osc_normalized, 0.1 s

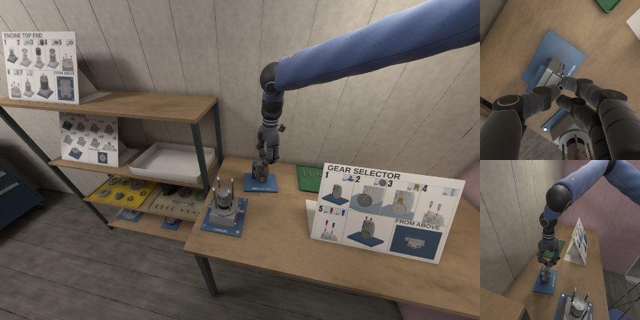R 730 66 997, -1 1 -100, -74 -68 0, 0, tips 0 -10 176, 15 11 178, -15 5 176. Base. Camera 140 21 1452, 76 21 -62, 27 -96 0

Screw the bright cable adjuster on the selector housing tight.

[0.007, 0.002, -0.001, -0.010, 0.006, -0.266, 1.00, 0.000, 0.000, 0.000, 0.000, 0.000, 0.000, 0.000, 0.000, 0.000, 0.000, 0.000, 0.000]
